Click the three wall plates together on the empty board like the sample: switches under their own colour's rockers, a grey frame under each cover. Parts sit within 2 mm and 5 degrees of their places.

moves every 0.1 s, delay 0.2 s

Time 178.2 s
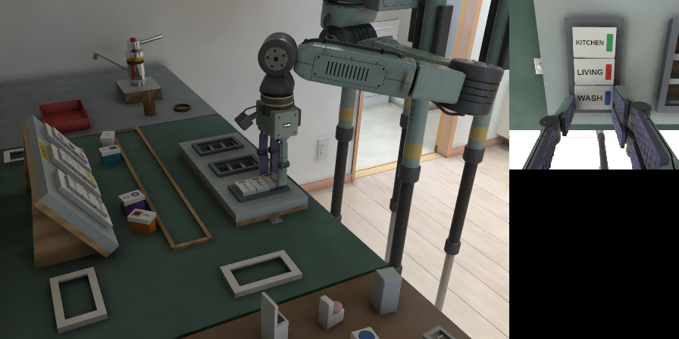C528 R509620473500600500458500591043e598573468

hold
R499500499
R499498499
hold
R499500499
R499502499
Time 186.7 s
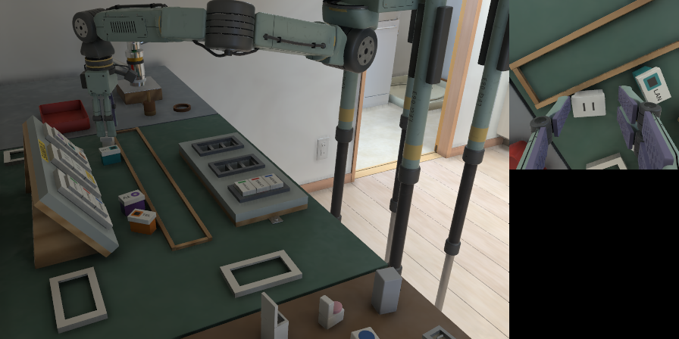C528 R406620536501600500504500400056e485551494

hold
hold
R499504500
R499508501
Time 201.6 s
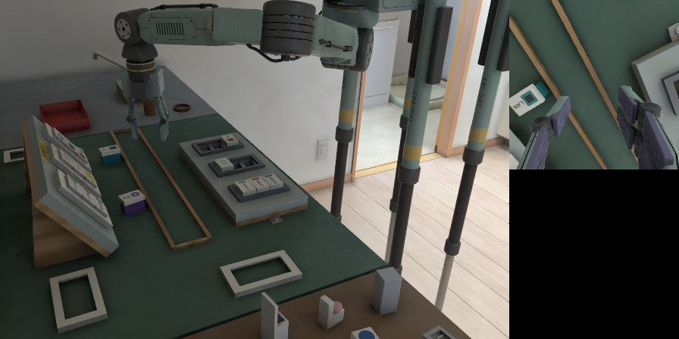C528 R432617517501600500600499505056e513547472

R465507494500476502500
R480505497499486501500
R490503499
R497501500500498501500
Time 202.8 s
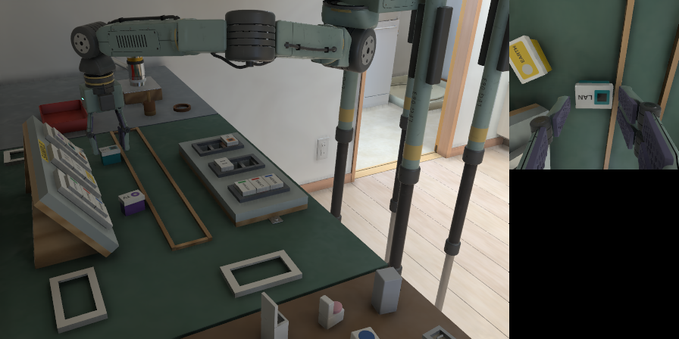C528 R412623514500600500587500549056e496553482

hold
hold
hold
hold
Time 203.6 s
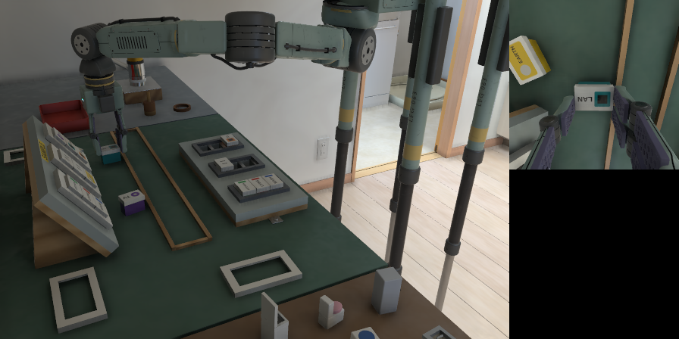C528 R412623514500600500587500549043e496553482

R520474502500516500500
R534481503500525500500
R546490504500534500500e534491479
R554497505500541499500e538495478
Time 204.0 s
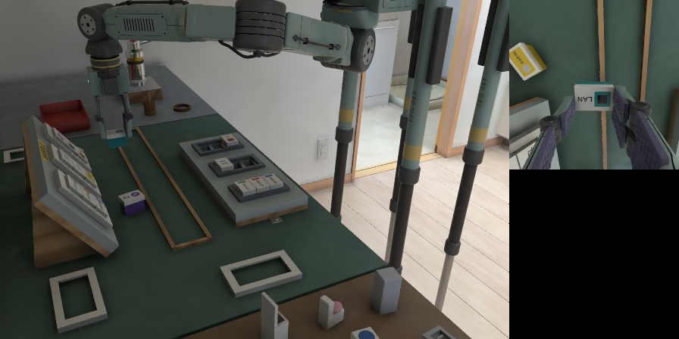C528 R418612515499600500595500533043e500548480

R559500506500545499500e541501477
R559500506500545499500e540505479
R560501506500546498500e540507481
R558501506500544498500e539509484
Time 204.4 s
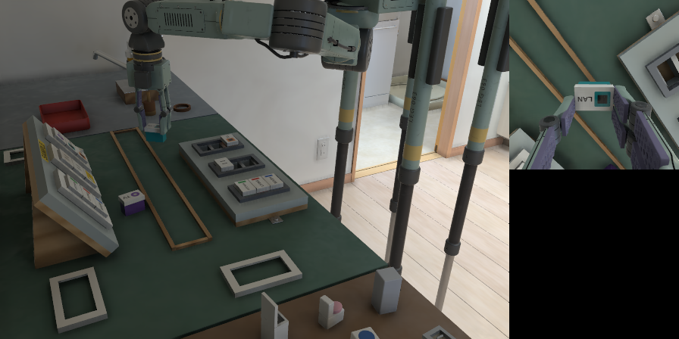C528 R442611517499600499596501471043e517545470

R553501506501540499500e537510487
R546500505501535499500
R532500503500525499500
R520501502500516499500
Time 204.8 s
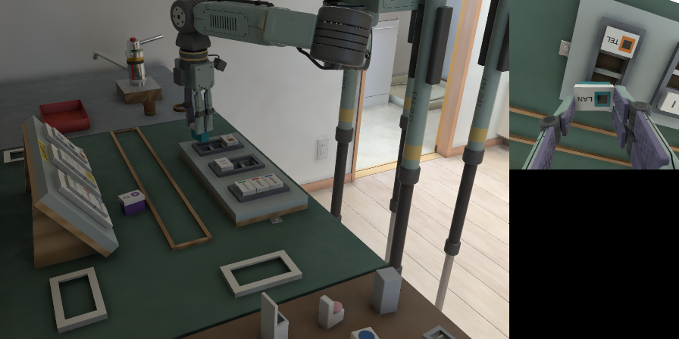C528 R466611520499600500560501420043e535549463

R509501502500508499500
hold
R500500500
hold
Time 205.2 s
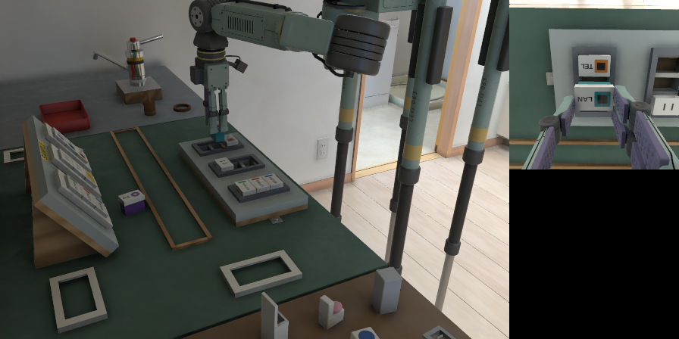C528 R474611520500600500543500410043e542552461

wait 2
R500501500
R500504500
R500506500
R500510500
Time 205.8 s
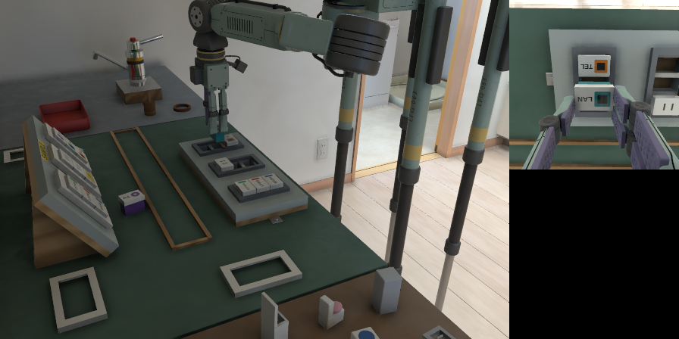C528 R474611520500600500543500410043e542552461

R500514500
R500517501
R500517501e499505499
R500517500
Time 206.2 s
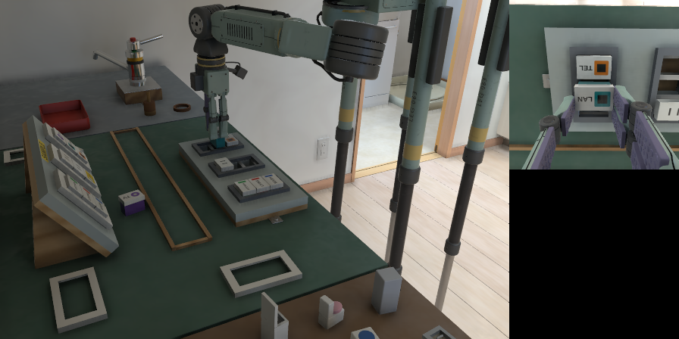C528 R474616520500600500543500410043e541554460

R500516500
R500512500
R500514500
R500515500
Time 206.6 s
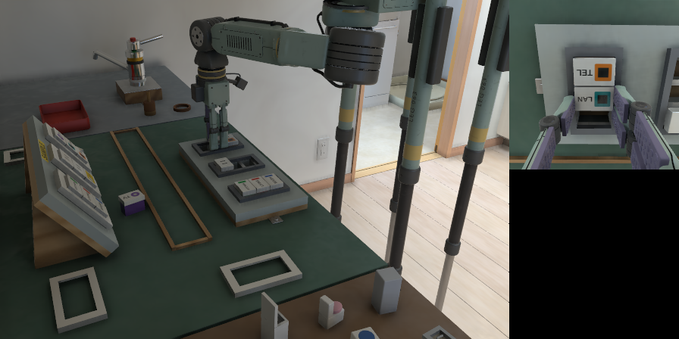C528 R474621520500600500543500410043e541556460

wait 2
R500508500
R500502500501500500510
R500500500
hold
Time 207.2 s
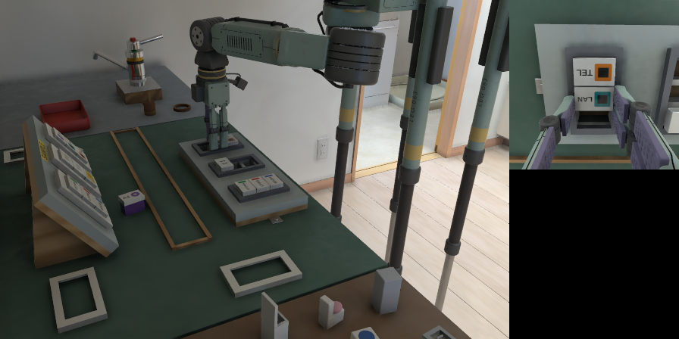C528 R474621520500600499543500410043e541556460

hold
hold
R500498500
R500496500
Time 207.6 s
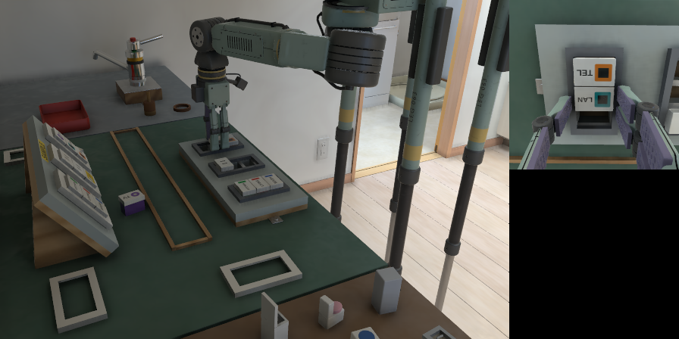C528 R474621520500600500543500410053e541557460

R500492500
R499489499
R496490494500496500500
R492491487500489500500e503491502
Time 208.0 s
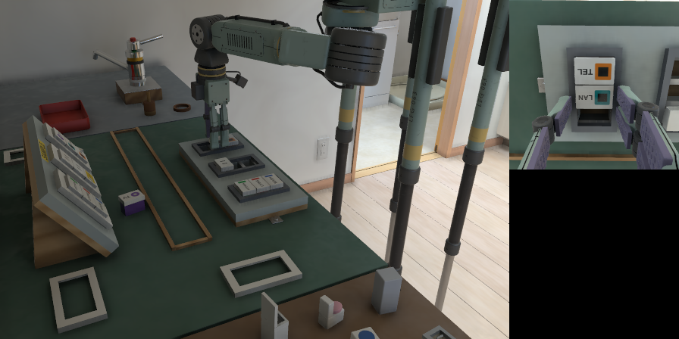C528 R474619520500600500543500410053e541556460

R485494474500478499500e505491501
R478497462500469500503e505493501
R473500453500461500500e502495501
R469501448499456500500e497497501
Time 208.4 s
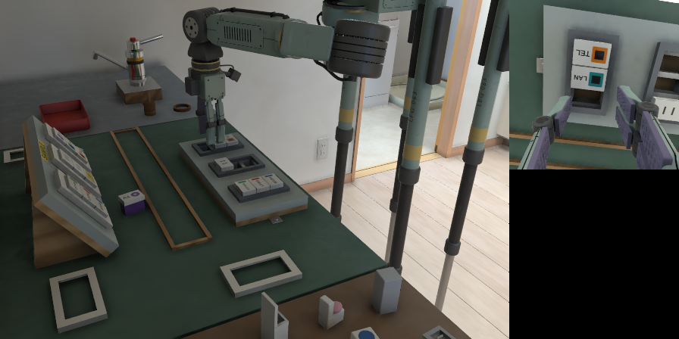C528 R470615514500600500558500419053e543553460

R467501444499453500500e492496502
R467501444499453500500e488496503
R467504445499454501500e483500503
R467507445499454501500e480504503
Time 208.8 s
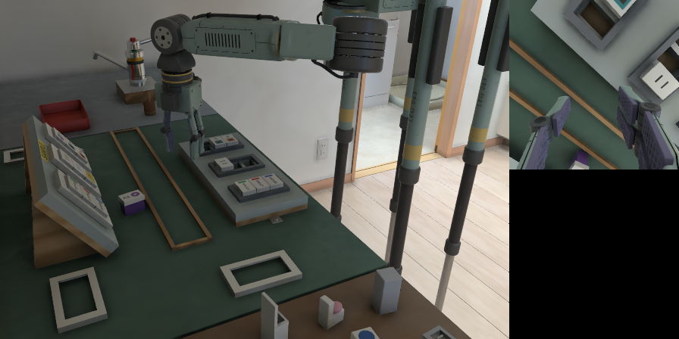C528 R457615492501600501596499471056e541551461

R471509451499459501500e479506503
R474510458499464501500e478506504
R482508471499476501500
R489505482499485500500
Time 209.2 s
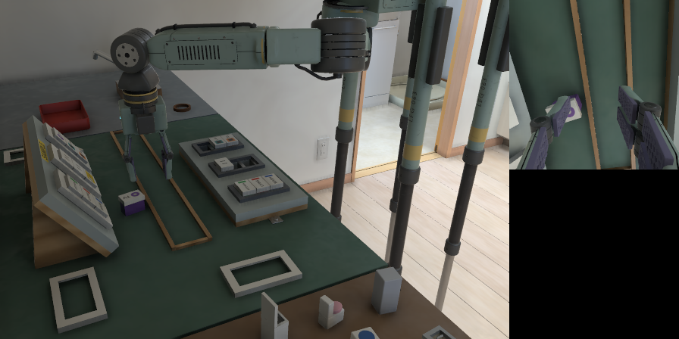C528 R443618468501600501593499537056e533553462

R495503492499493500500
hold
R499500500499500501500
hold
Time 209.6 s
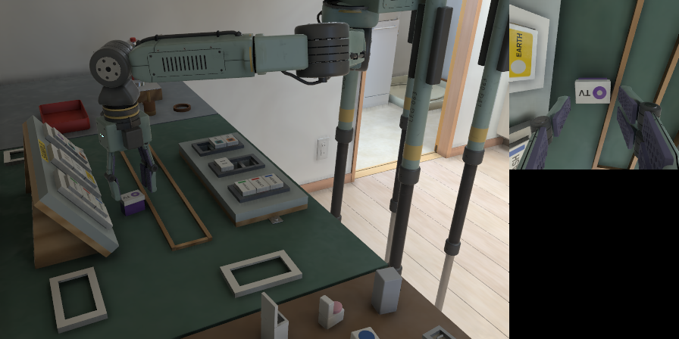C528 R438620459501600501580499560056e527555463

R500500500
R500504501
R499507501
R499508501
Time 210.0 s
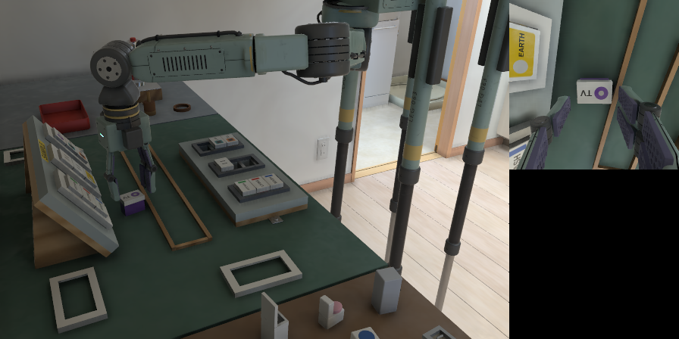C528 R437620459500600500580500560056e528554463

R500508500500499500475
R500505500
R500502500500500500500
hold
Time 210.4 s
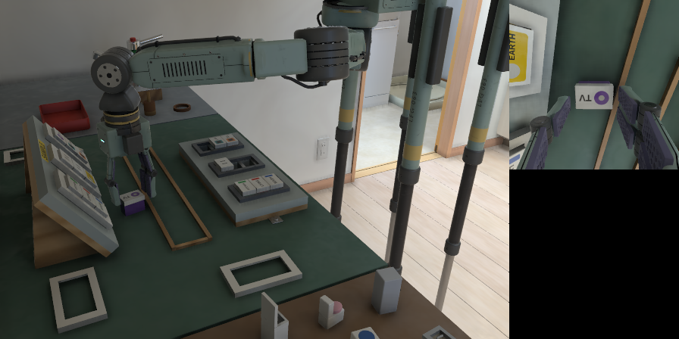C528 R437624460500600500580500561055e527556463

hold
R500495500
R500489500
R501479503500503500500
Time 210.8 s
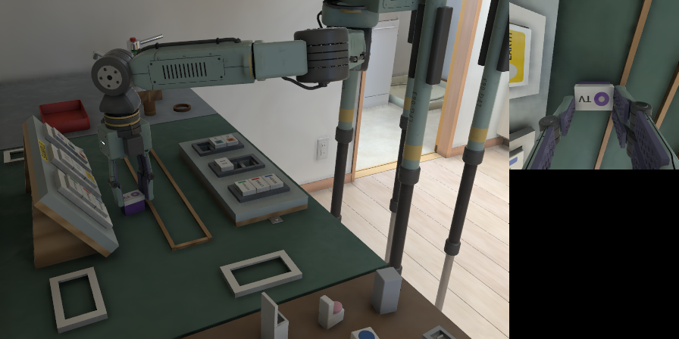C528 R437624460500600500580500561044e527556463

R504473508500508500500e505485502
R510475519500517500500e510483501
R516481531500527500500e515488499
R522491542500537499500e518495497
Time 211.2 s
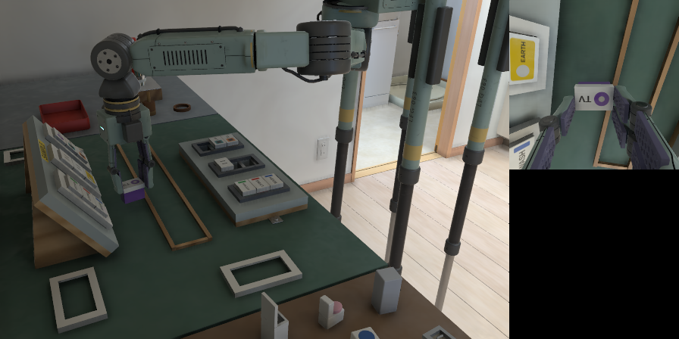C528 R438616461500600500583500556044e529552464

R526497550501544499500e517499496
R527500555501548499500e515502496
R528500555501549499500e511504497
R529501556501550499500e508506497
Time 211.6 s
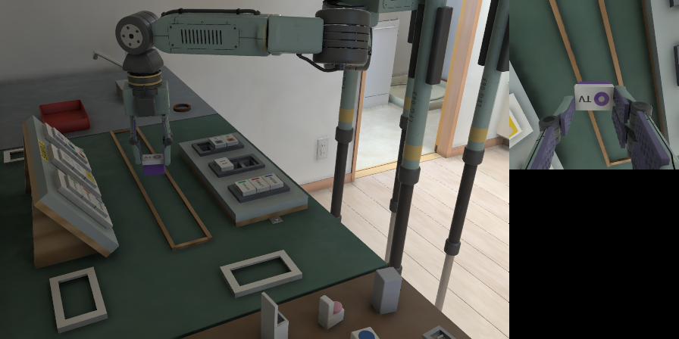C528 R447611479500600499600501506044e536549463

R528501554501548499500e503506498
R525501550501544499500e497506499
R521500542501537499500e495506499
R515500530501527499500e494504500
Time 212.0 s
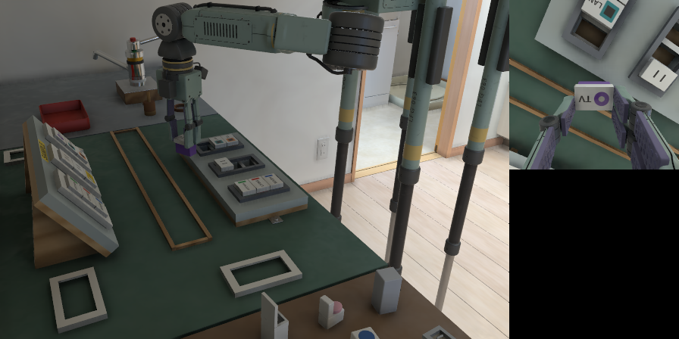C528 R460611503499600499577500437043e540550461

R509501518501516499500
R504500509501508500500
hold
hold
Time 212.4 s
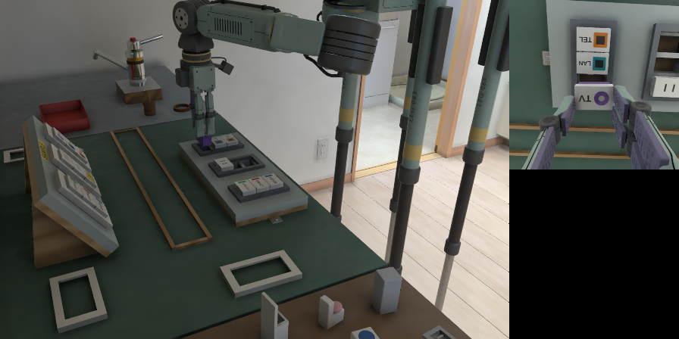C528 R467611516500600500544500410043e538552461

hold
R499501500501499498500
R499502500501500497500
R500503500501500498500
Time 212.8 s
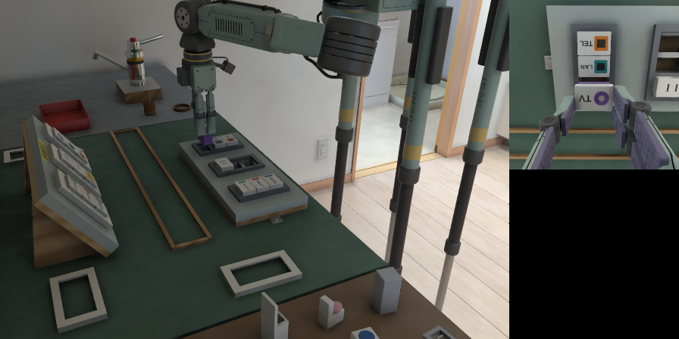C528 R467611517500600500542500409043e538552461

R500505500
R500510500
R500515500
R500517500
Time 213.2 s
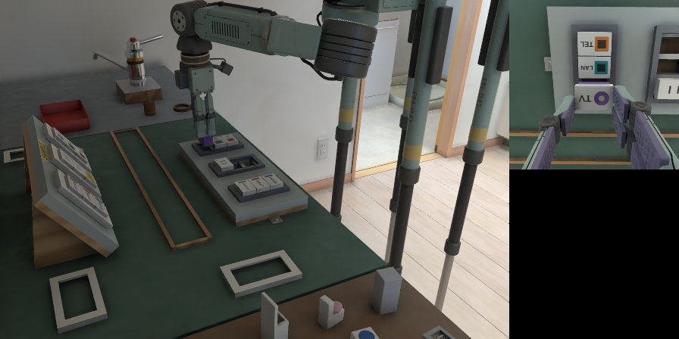C528 R467612517503600502543500410043e537553461

R500517500
R500517500
R500516500
R500513500
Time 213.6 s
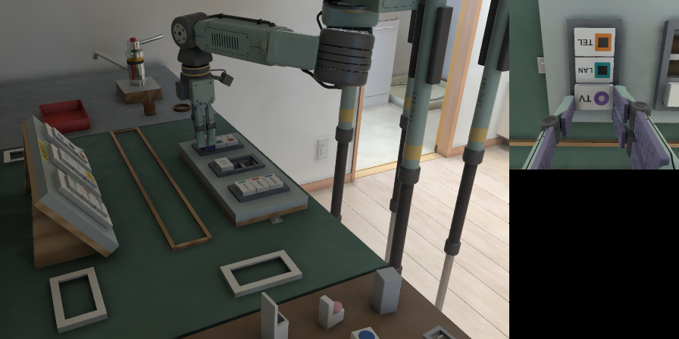C528 R467619517503600502543500410043e536557460

R500515500
hold
hold
R500508500e502500500
R500502500500500500510
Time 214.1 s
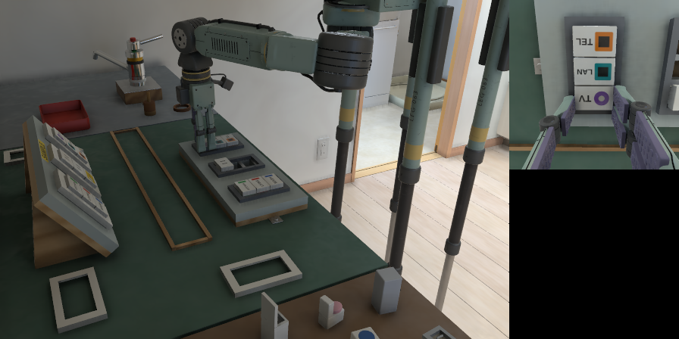C528 R467621517503600501543500410043e536558460

R500500500
hold
hold
hold
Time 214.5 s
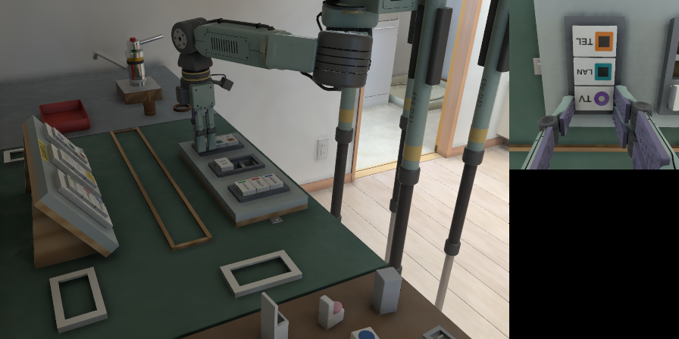C528 R467621517503600501543500410048e536558461

R499495500
R500488500
R500477500500500501500
R500467500499500502503
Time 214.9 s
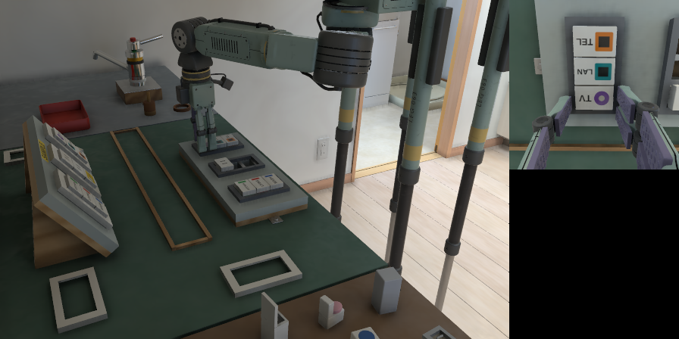C528 R467620517503600501543500410053e536557461

R500465500e504482503
R500468500499500501500e503482504
R500479499e502488503
R500488499
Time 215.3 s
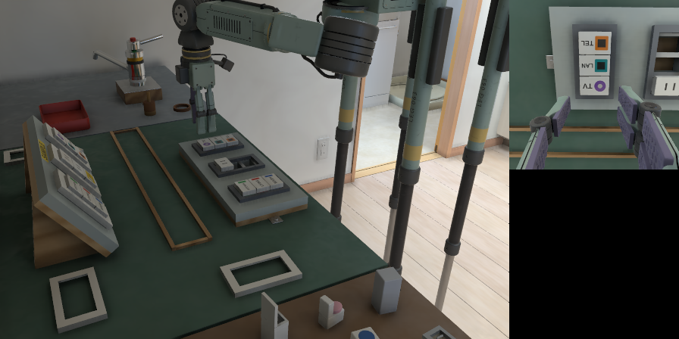C528 R467607517501600500543500410056e538551462

hold
hold
hold
hold
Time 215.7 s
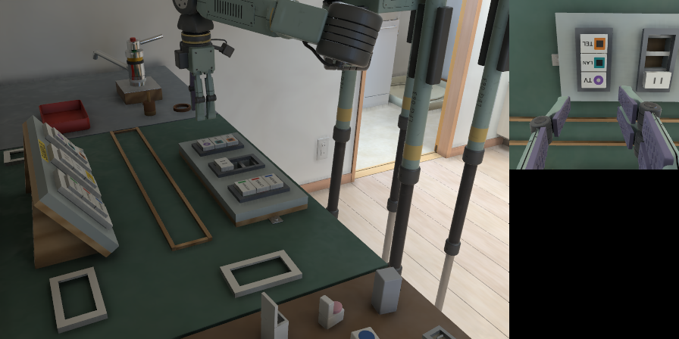C528 R467601517500600500543500410056e538548462

hold
B502495500
B506487500
B510478499
B513471499
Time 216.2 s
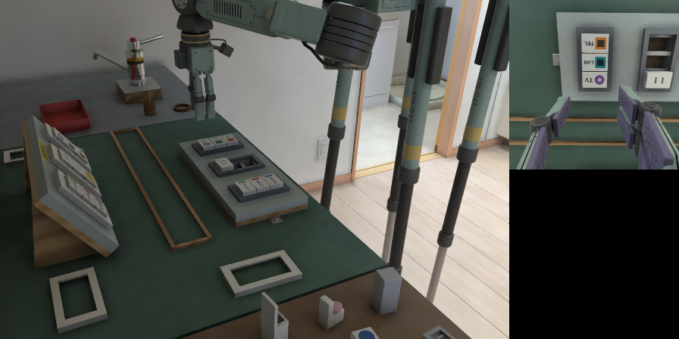C528 R466601518500600500543500410056e538548463

R499500501 B515467499
B516465499
B515467499
B513471499
